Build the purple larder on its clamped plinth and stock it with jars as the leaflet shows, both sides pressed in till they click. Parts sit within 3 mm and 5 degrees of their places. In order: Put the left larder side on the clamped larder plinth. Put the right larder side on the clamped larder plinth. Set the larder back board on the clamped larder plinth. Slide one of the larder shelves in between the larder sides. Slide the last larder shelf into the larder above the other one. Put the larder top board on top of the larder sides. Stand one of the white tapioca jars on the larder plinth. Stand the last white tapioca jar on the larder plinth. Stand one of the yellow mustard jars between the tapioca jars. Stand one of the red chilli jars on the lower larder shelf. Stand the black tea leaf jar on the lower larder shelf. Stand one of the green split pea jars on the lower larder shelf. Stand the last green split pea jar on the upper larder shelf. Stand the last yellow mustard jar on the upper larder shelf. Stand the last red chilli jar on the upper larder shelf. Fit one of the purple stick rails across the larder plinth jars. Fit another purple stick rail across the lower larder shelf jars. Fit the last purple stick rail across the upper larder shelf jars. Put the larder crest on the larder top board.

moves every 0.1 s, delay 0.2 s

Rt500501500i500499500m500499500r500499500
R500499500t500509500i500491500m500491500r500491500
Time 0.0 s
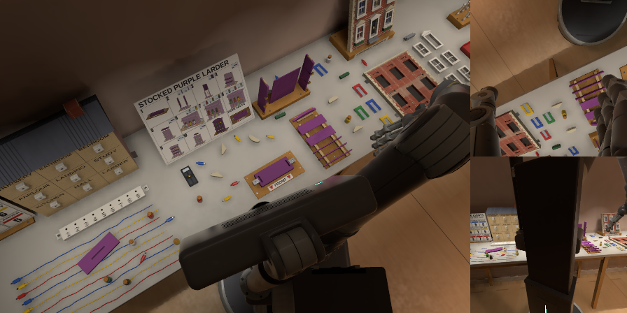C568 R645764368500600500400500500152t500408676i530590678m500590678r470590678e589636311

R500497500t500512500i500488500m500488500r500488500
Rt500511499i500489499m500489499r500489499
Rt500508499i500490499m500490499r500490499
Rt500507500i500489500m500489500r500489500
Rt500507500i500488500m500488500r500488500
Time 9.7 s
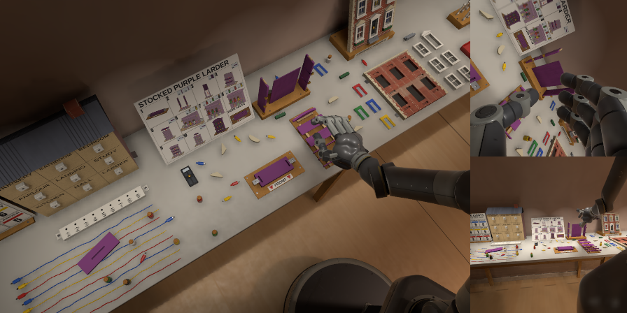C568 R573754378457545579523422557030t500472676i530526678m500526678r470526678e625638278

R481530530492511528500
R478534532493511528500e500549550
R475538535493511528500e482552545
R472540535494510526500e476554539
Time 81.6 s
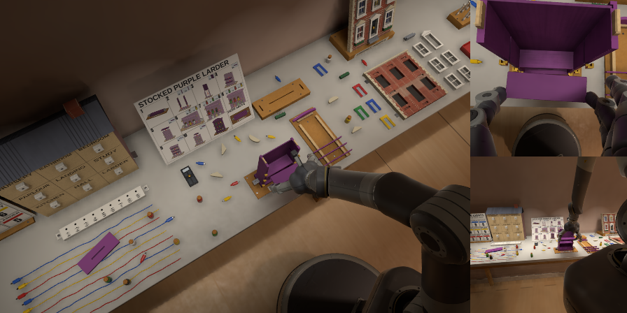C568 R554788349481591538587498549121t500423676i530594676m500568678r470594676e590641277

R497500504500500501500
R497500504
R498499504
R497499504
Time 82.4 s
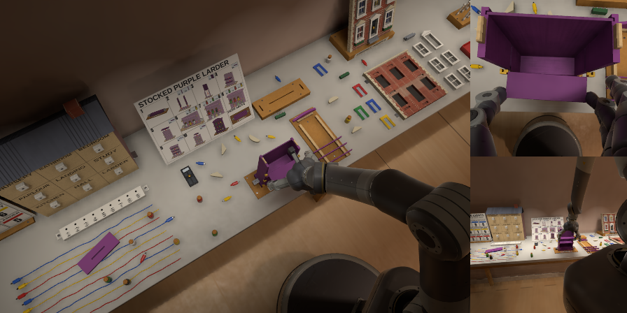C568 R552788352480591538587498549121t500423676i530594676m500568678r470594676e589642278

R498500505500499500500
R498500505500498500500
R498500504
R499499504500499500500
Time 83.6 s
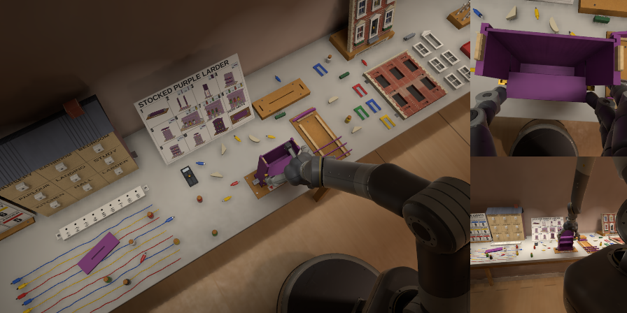C568 R550788356479590537585498553121t500423676i530594676m500568678r470594676e589643281

Rt500499500m500501500
Rt500498500m500502500
Rt500497500m500503500
Rt500496500m500503500
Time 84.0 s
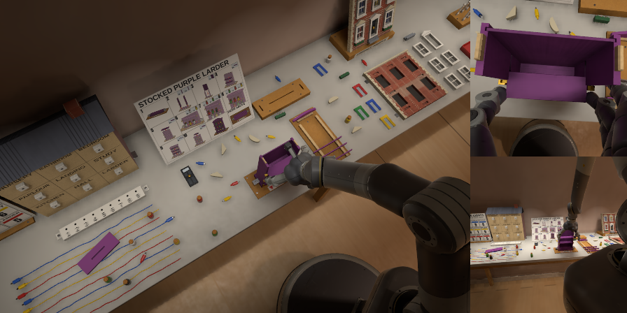C568 R550788356479590537585498553123t500423676i530594676m500569678r470594676e589643281

Rt500492500i500514493m500511500r500513493
Rt500494500i500520489r500517491
Rt500498500i500522487r500522488
Rt500502500i500516489r500515490
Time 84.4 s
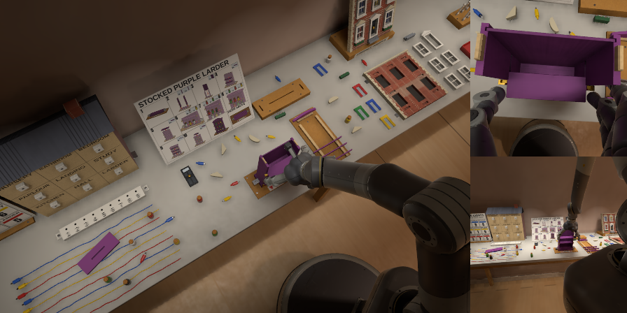C568 R550788356479590537585498553133t500418676i530597675m500574678r470596675e589643281

Ri500511491r500513490
Ri500507494r500506495
Ri500505496r500504497
R504500495r500505496
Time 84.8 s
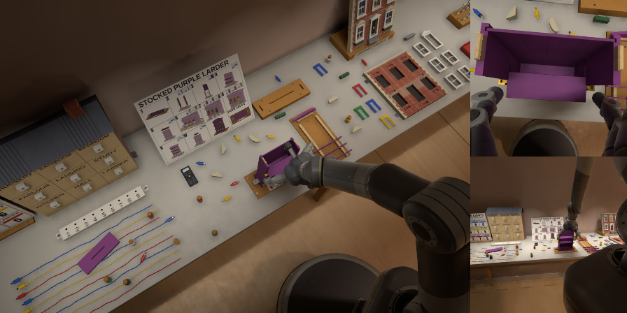C568 R550788356479590537585498553142t500416676i530621660m500581678r470617664e589643281

R508501490499501501500r500504496
R512500491499502501500
R516501496499502501500r500504497
R522501505r500503497
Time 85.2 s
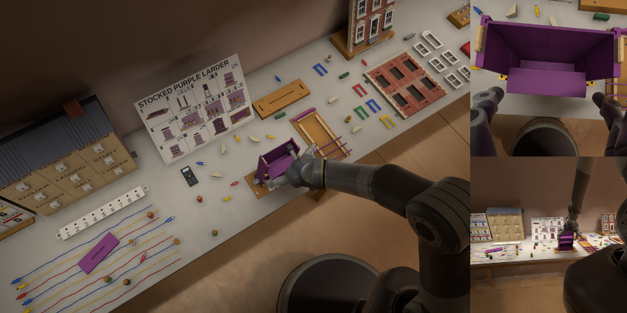C568 R552788353479591537586499552141t500417676i530625657m500581678r470621660e593642281

R528500514r500504496
R529499518r500502498
R526500517
R516500513
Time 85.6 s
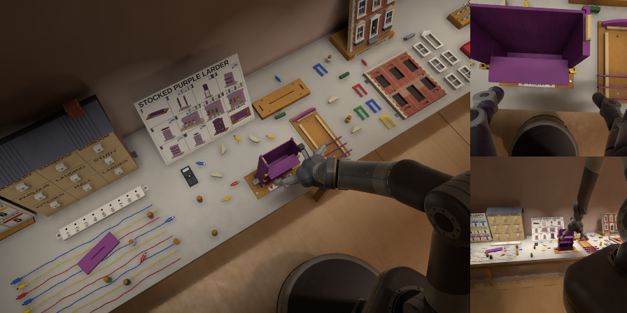C568 R561788355479591537586500550141t500417676i530625657m500581678r470624658e600641284

R506500510
R500500509
R496500510
R495500510
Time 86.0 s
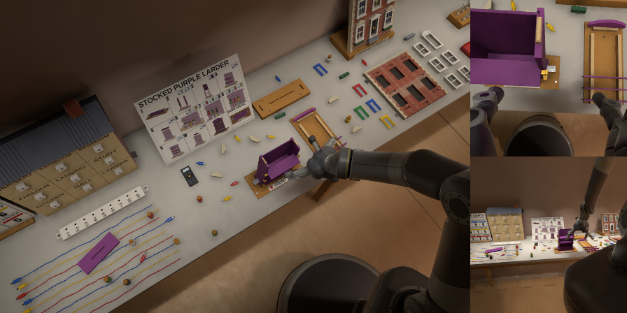C568 R568788362479591537586500551141t500417676i530625657m500581678r470625657e606642288

R495500510
R495500509
R496500508
R498500505
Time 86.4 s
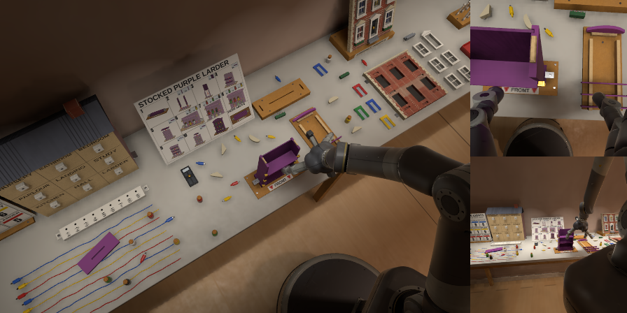C568 R567788366479591537586500551141t500417676i530625657m500581678r470625656e604644290

hold
R502497497
R504495492
R507494488
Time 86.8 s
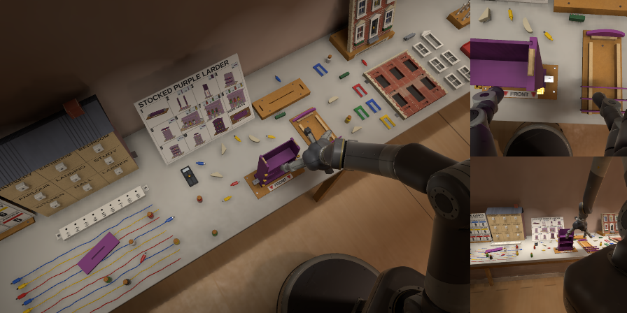C568 R566788368479591536586500551141t500417676i530625657m500581678r470625657e603644290

R509493485
R508493487
R506496490
R503498495
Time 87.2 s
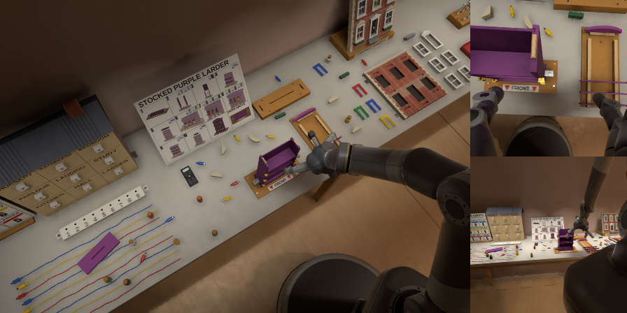C568 R568786363479590537586500551141t500417676i530625657m500581678r470625657e606642286

hold
R500500500
hold
R500500499t500496500m500503500
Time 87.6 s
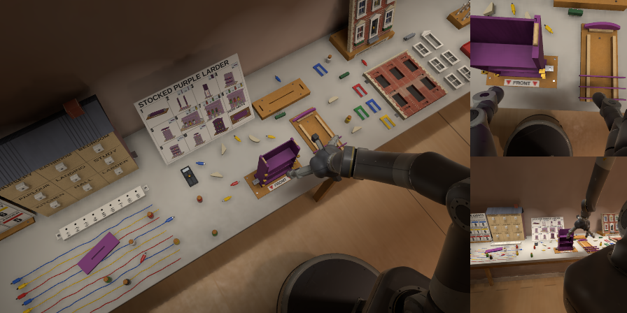C568 R570784361479591537586500551141t500417676i530625657m500581678r470625657e607640284

R494499494499500500500t500492500m500509500
R487497488498499500500
R476496479496499500500t500494500
R467495471495499501500
R460494465494498501500
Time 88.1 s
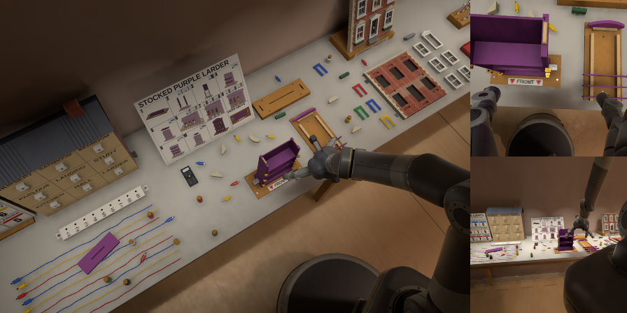C568 R567784358478591535586501551152t500410676i530625657m500589678r470625656e605639282

R457493462494498500500
R456492462493498500500
R456493462493498501500
R457493462493498501500e488498486
